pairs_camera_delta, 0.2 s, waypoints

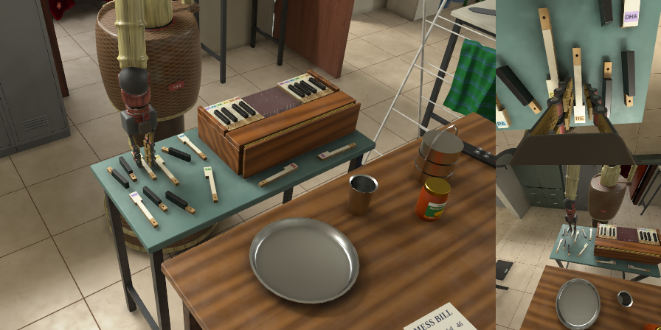R -316 -15 1482, -4 77 64, -83 33 -45, 20. Base. Camera 975, 4 -77 -64

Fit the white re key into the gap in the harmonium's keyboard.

position x=+0 y=+2 z=+2 rotation rx=-0.1 ry=+0.0 rz=+0.0 | base forward=+0 left=+0 turn_left=+0.0
